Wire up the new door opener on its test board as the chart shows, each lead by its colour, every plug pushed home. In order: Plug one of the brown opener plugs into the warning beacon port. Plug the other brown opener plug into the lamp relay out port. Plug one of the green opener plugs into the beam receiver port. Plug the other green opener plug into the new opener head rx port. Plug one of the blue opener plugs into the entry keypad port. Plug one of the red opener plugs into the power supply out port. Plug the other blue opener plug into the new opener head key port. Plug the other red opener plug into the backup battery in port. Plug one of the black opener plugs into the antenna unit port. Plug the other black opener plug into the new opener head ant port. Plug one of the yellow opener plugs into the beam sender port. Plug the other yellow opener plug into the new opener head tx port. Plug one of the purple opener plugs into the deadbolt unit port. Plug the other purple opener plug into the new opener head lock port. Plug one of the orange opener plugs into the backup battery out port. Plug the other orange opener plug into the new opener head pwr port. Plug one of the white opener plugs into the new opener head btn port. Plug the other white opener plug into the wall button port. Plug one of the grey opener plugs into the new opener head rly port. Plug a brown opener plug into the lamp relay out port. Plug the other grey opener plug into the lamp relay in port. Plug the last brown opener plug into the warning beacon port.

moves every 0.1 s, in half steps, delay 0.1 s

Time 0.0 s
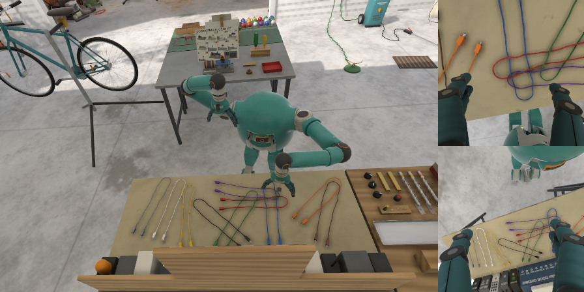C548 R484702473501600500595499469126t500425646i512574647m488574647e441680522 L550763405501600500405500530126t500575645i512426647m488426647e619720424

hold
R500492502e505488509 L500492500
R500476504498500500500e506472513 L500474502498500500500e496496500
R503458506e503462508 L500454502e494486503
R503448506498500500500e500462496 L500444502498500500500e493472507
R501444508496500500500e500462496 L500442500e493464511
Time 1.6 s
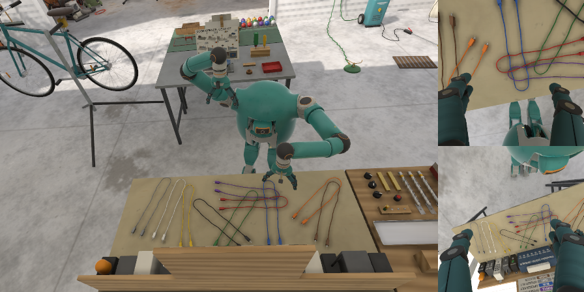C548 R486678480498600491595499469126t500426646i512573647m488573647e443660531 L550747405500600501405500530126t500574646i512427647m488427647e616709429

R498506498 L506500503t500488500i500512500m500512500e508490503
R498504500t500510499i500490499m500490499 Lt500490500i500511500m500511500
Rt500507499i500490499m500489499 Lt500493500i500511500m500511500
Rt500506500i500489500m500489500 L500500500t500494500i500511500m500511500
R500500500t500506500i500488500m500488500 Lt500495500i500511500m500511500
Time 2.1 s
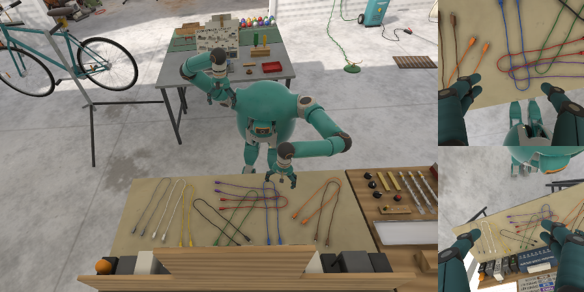C548 R485679480498600491595499469096t500442645i512554646m488554646e443661531 L551747405500600501405500530095t500558646i512446647m488446647e618708429

Rt500506500i500487500m500487500 Lt500494500i500511500m500511500
Rt500508500i500488500m500488500 Lt500493500i500511500m500511500
Rt500508500i500488500m500488500 L498500502t500492500i500511500m500511500
Rt500509500i500488500m500488500 L496502502502500502500t500491500i500512500m500512500
Rt500509500i500488500m500488500 L493506507504502504500t500491500i500512500m500512500
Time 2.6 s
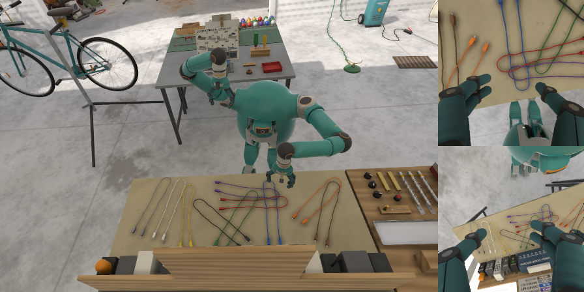C548 R485679480498600491595499469067t500452645i512537647m488536647e443661531 L550747405500600501405499530069t500548646i512462647m488462647e618709429

Rt500509500i500488500m500488500 L489510511507502505500t500491500i500512500m500512500e502502500
Rt500510500i500488500m500488500e503496506 L486514518511502509500t500491500i500513500m500513500e504502500
Rt500512500i500489500m500490500 L480514522514504512500t500489500i500512500m500512500e506506499
Rt500512500i500495500m500495500 L477516527516504516500t500488500i500506500m500506500e506510499
Rt500512500i500496500m500496500 L471520532520502518500t500487499i500504499m500504499e508512501
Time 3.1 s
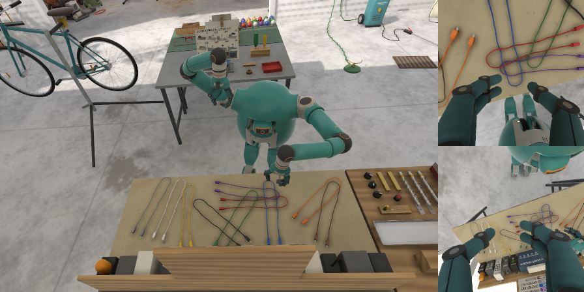C548 R485679480498600491595499469036t500468646i512521647m488521647e443660531 L545751411490599513406487532037t500533646i512479647m488479647e619710429

Rt500512500m500498500 L468516534523502521500t500487499e508510501
Rt500507498i500492498m500492498 L464518540525502523500t500492498i500508498m500508498e508516501
Rt500503500i500499500m500499500 L463514543529498525500t500497500i500501500m500501500e510518501
Rt500507498i500496499m500496499 L457508545532496529500t500495498i500503499m500503499e510518501
Rt500514495i500492497m500492497 L455506546534494530500t500486495i500509497m500509497e512522501
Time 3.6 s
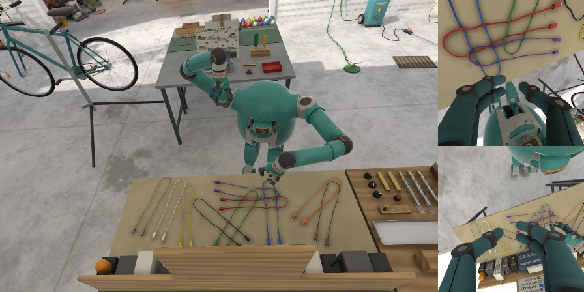C548 R485679480498600491595499469020t500480645i512516646m488516646e443660532 L534755423468588536412458524021t500521645i512483646m488483646e621714429

Rt500500501i500503501m500503501 L455496542536490532500t500498500i500501500m500501500e514520502
L452492538540484534500t500496499i500503499m500503499e515522504
L453486530542480533500t500507503i500493502m500493502e517524504
L452480518544474533500e517524504
Ri500501500m500501500 L454476505546468531500t500505502e517526504
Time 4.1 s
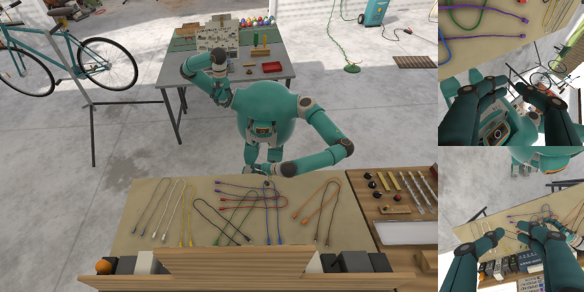C548 R485680480498600491595499469022t500480646i512519647m488519647e443660531 L520752433438555556429431489018t500518644i512483646m488483646e625720430

L457468493546464529500e517524506
L460466483549462524500e515524506
L464462472553460520500e513522505
L469460461556460518500e513520505
L474460453560460515500e511518505
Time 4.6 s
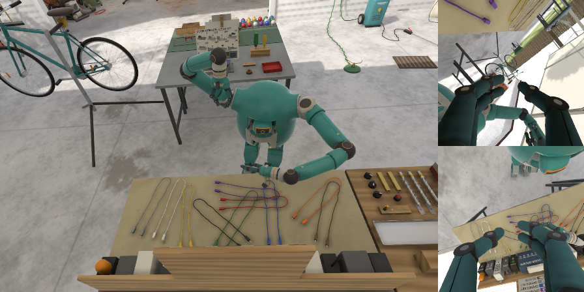C548 R485679480498600491595499469022t500480646i512519647m488519647e443660531 L509741426411514543458437434022t500520645i512481646m488481646e628726431

L479460444564460511500e511514505
L485470439567462508500e509514505
L490484435569462506500e509514505
L496496432571462502500e509514505
L502514431572464498500e509516505
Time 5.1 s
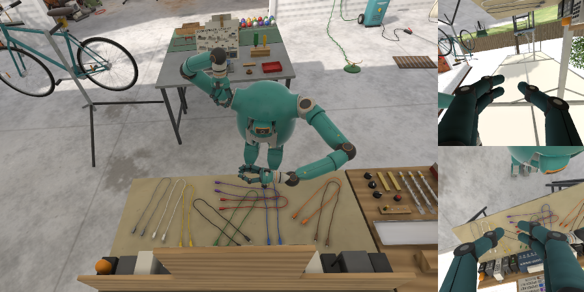C548 R485679480498600491595499469022t500480646i512519647m488519647e443660532 L505734408401491507494492401022t500520645i512481646m488481646e631729433

L506530435574468495500e509514505
R500500500 L509544443576470493500e509512505
L513560454577470491500e509514505
L516572466577474487500
L522582479577476483500
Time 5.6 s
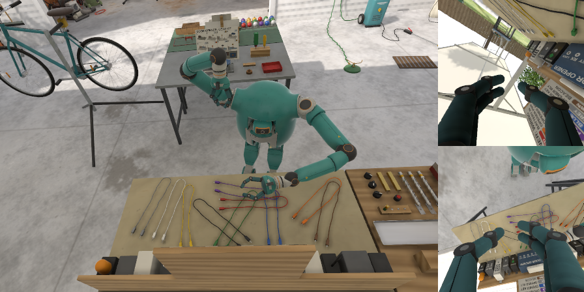C548 R485679480498600491595499469022t500480646i512519647m488519647e443660532 L508748393403507476523559423022t500520645i512481646m488481646e633732434

L533586488574476477500e515510508
L548582496565478468500e521494508
L564564498548484460500e527480509
L576546499531488456500e529472511
L585528500519492455500e530466513
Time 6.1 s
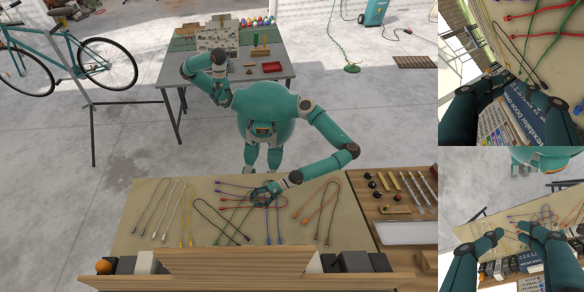C548 R485679480498600491595499469022t500480646i512519647m488519647e443660532 L523768391418549472556576468022t500520645i512481646m488481646e639730436

L591520503513496454500e530466515
L593512507511498454500e530468515
L594504513511500456500e528468515
L593500519513500460500e526470515
L591492521512500462500e524470517
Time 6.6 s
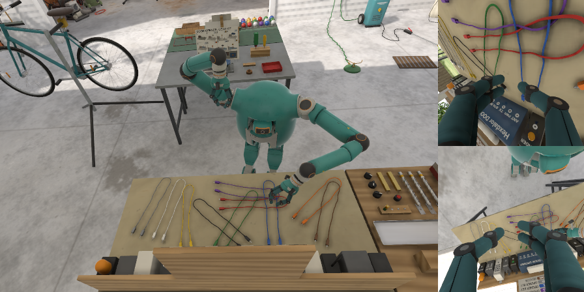C548 R485679480498600491595499469022t500480646i512519647m488519647e443660532 L550772395445581479583550477022t500520645i512481646m488481646e648721441

L590492528512502462500e520472516
L588488532514504464500e520472516
L581488535516504468500e520480516
L575484539517506470500
L570484544517506474500
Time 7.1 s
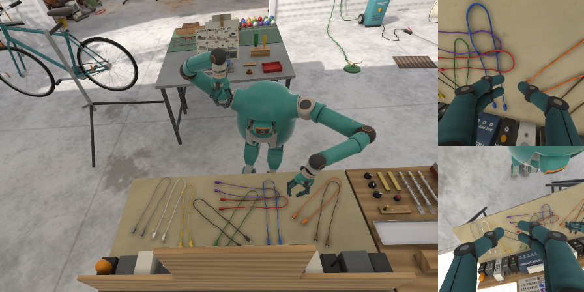C548 R485679480498600491595499469022t500480646i512519647m488519647e443660532 L574769405473596492595525479022t500520645i512481646m488481646e654714446

L562484547519506476500
L554486548520506478500
L548486547520508482500
L544486545518508484500
L537486542516508486500e509498509
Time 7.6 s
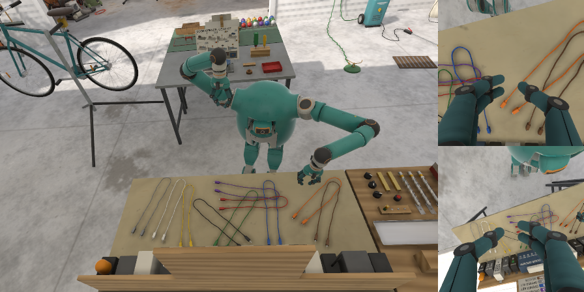C548 R485679480498600491595499469022t500480646i512519647m488519647e443660532 L589765418492599510597510476022t500520645i512481646m488481646e658710450

L531488537517506488500
L526490531515506490500
L521490524511506493500
L514492518507504495500
L507496511
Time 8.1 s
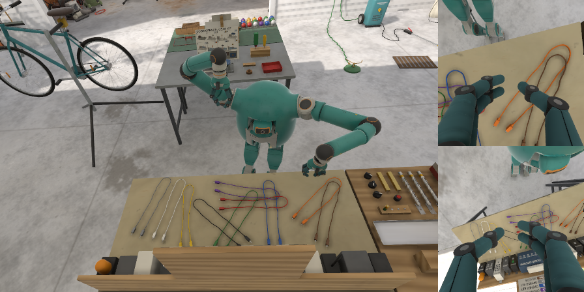C548 R485679480498600491595499469022t500480646i512519647m488519647e443660532 L596762427501598522596506472022t500520645i512481646m488481646e659709452

L505498505502500498500
hold
hold
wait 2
R502500500500498498500
R506500501500496496500
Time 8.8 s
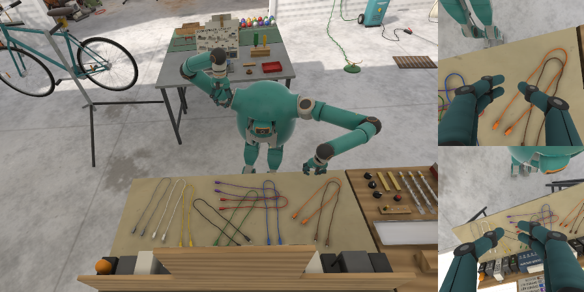C548 R485679480498600491595499470022t500480646i512519647m488519647e443660532 L597762428502597523596505472022t500520645i512481646m488481646e660709452

R510500501497492492500
R514502500495488491500e494500515
R516502502495486489500e494500519
R521498504492484485500e492502519
R525498503492482481500e488506520
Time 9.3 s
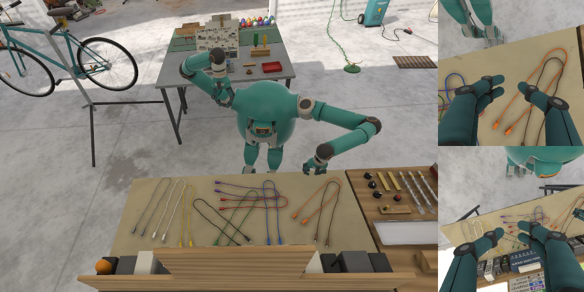C548 R489680480508599487597489480022t500480646i512519647m488519647e441661535 L597762428502597523596505472022t500520645i512481646m488481646e660709452

R529496505489478479500e487506524
R533494504487476475500e485506526
R537490506485476474500e483508528 L500500500
R539486505480474470500e481512528
R536482502478474468500e479516529
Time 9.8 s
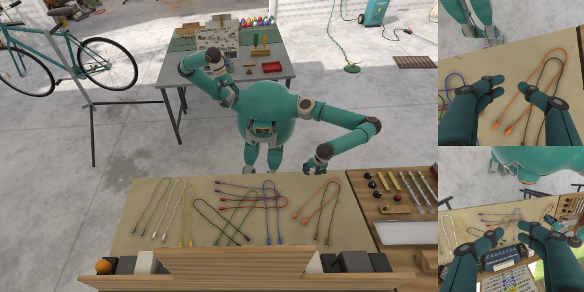C548 R499677481533592479594467504022t500480646i512519647m488519647e437663542 L597762428502597523596505472022t500520645i512481646m488481646e660709452

R534476498474474467500e477516531
R532470494470476465500e475518531
R525466493468478464500e475522531
R521460489463480462500e473528529
R515450488459484461500e473530529
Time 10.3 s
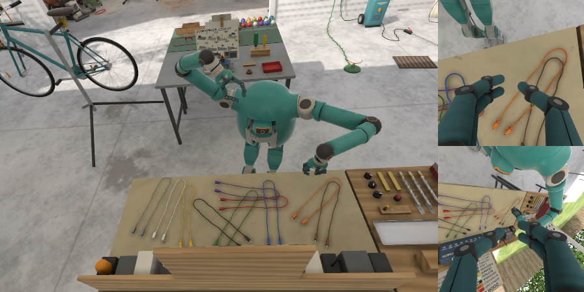C548 R508669480566568468575445537022t500480646i512519647m488519647e431668550 L597762428502597523596505472022t500520645i512481646m488481646e660709452

R506442485455488459500e471532530
R498438482453492457500e471536526
R486436482453498457500e471540524
R471436477453506457500e470544522
R459436475453514459500e472546517
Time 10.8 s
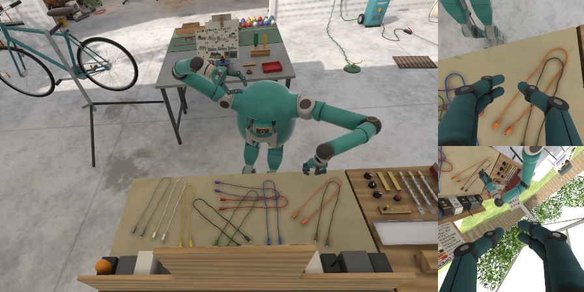C548 R508651474586519453549444567022t500480646i512519647m488519647e423678557 L597762428502597523596505472022t500520645i512481646m488481646e660709452

R444442470457520461500e471548513
R432450466461528460500e473550509
R421462461466534464500
R410482454472540467500
R403502449480546470500
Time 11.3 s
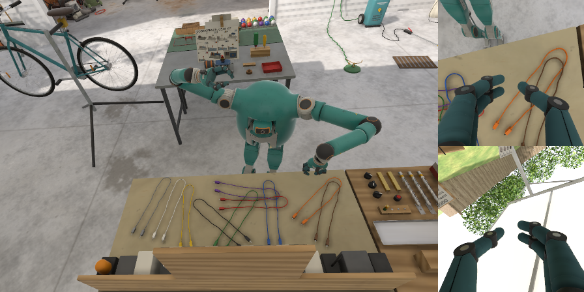C548 R489636465570469435549454574022t500480646i512519647m488519647e416692559 L597762428502597523596505472022t500520645i512481646m488481646e660709452

R405522447491548475500
R409544444500548480500e478556482
R417568443511548487500e481556476
R429592442521546493500e483554476
R443610446530542500500e487548473
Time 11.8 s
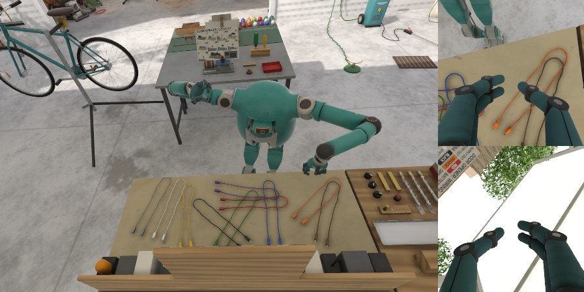C548 R464649449528460413568444548022t500480646i512519647m488519647e410707555 L597762427502597523596505472022t500520645i512481646m488481646e660709452

R462624454539536507500e488544467
R479640460546530515500e493542461
R488654463555524520500e493538459
R484660464564516517500e498518462
R474658469570512510500e500500468
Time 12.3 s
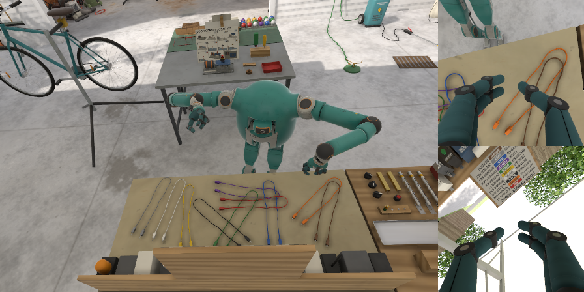C548 R456689436503503400582443501022t500480646i512519647m488519647e408719544 L597762428502597523596505472022t500520645i512481646m488481646e659709452

R470642481569510506500e501486474
R473638497567506504500
R479630513567500504500
R483620526565498502500e502488482
R488606536561496503500e502484484
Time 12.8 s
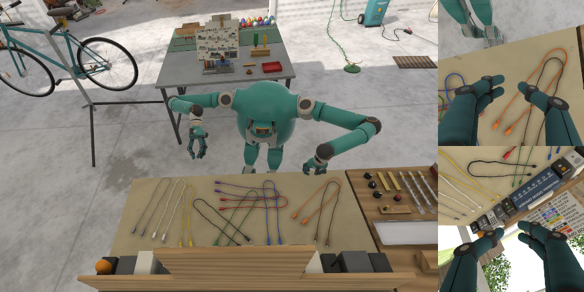C548 R449729436497563422585460465022t500480646i512519647m488519647e408716538 L597762428502597523596505472022t500520645i512481646m488481646e660709452

R493592545559492503500e504486479
R498580551557490501500e502494480
R498568553552488500500e502494482
R498556555550488498500e502492484
R500542554546488497500e502490486
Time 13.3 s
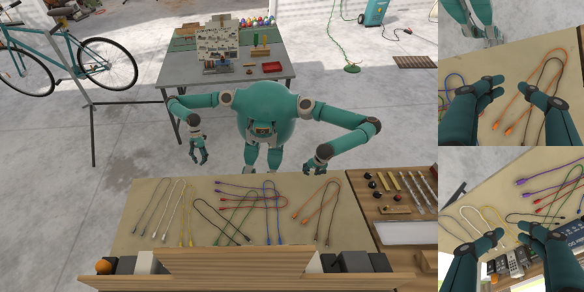C548 R448753450501594465589483458022t500480646i512519647m488519647e409713533 L597762427502597523596505472022t500520645i512481646m488481646e660709452

R502534554542488495500e503490488
R502528550538488496500e503494488
R501518544532490496500e503494490
R501514540530490495500e503494490
R502512536525492493500e501496494
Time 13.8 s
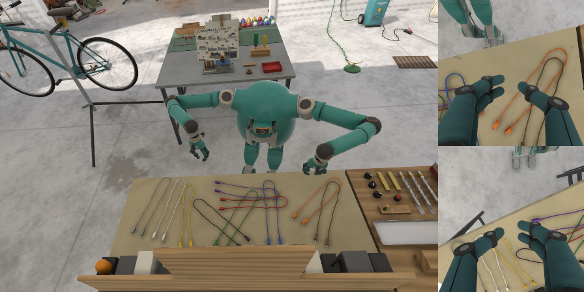C548 R448761465507600500593493464022t500480646i512519647m488519647e410711531 L597762427502597523596505472022t500520645i512481646m488481646e660709452

R502506530522494495500e501494494
R501502524518494496500e501496494
R500502518514494496500e500498498 L500500500
R500500514510496497500e502498496
R501502508e500498500
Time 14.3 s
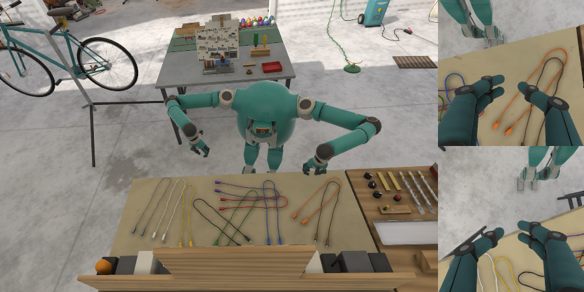C548 R449762473511598518595495469022t500480646i512519647m488519647e410710530 L597762427502597523596505472022t500520645i512481646m488481646e660709452

R500500504502500500500
R500500502
hold
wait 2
B501499503
B504498511
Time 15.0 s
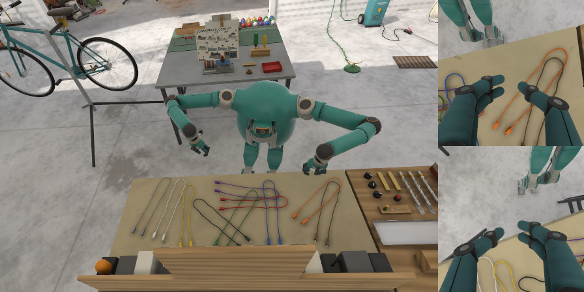C548 R449762474512597520595495469022t500480646i512519647m488519647e410709529 L597762427502597523596505472022t500520645i512481646m488481646e660709452

B508497521
B512496531
B515494541
B518493549
B521492556
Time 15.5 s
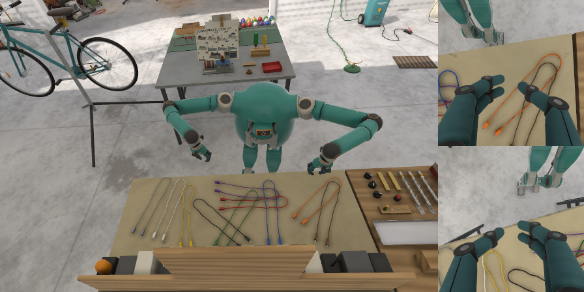C548 R452762460510597521597495478022t500480646i512519647m488519647e408709512 L604762428500597523598505481022t500520645i512481646m488481646e664709459

B523492563
B525491569
B527491573
B529490576
B529490578
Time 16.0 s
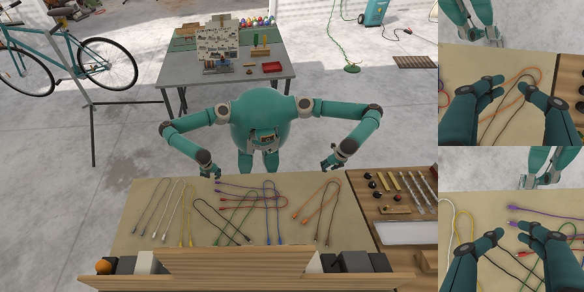C548 R469762423504597523600495506022t500480646i512519647m488519647e414709456 L624762434493597522600505509022t500520645i512481646m488481646e674709482

B529490578
B528490577
B528490575
B527491571
B525492566
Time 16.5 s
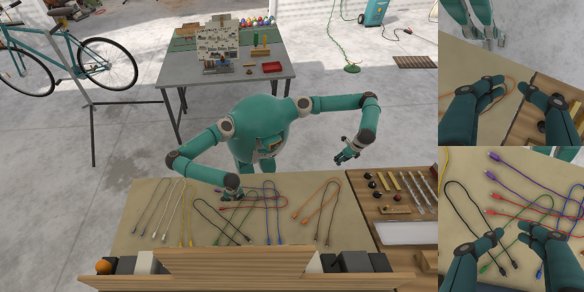C548 R498762390497597523594495535022t500480646i512519647m488519647e435709406 L642762446487597519593505538022t500520645i512481646m488481646e676709507

B522492561
B519492554
B516494545
B514495537
B511496528
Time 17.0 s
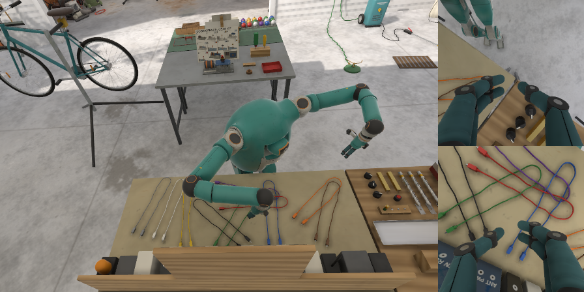C548 R523762373492597522584495554022t500480646i512519647m488519647e457709377 L653762458484597516583505556022t500520645i512481646m488481646e674709523

B507497518
B502499508
hold
hold
hold
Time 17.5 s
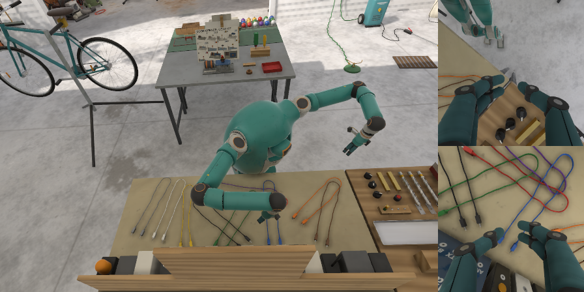C548 R529762370491597521582495558022t500480646i512519647m488519647e461709373 L655762461483597515580505560022t500520645i512481646m488481646e673709526

hold
hold
hold
hold
E490513
